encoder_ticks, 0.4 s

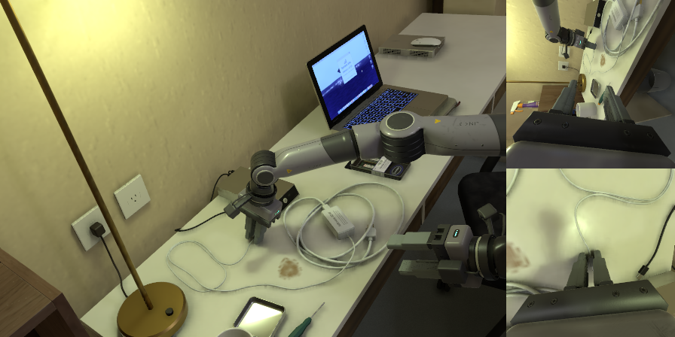R joints 85 34 -99 27 -85 65 -52, 642 -477 18, 27 -9 -96, 68 -68 26, 15. L joints 97 -8 -105 108 -162 71 13, 390 -194 155, 72 -60 -34, -28 21 -94, 50. Torso joints 241. Camera 616 358 780, -1 -83 -56, -98 13 -18
3021,2436,922,2356,1082,2792,1453,15,3154,1952,855,3277,204,2855,2196,50,241

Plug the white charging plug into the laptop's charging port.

3031,2483,906,2464,1061,2781,1518,0,3154,1951,855,3277,204,2856,2196,50,240
